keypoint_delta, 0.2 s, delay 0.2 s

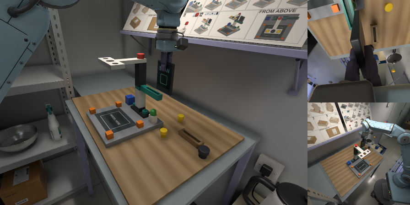R 43 123 520, 0 100 0, 81 0 59, 9. Camera 392, 2 44 90, 100 -5 0

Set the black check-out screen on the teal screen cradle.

R460491524506501506492501496
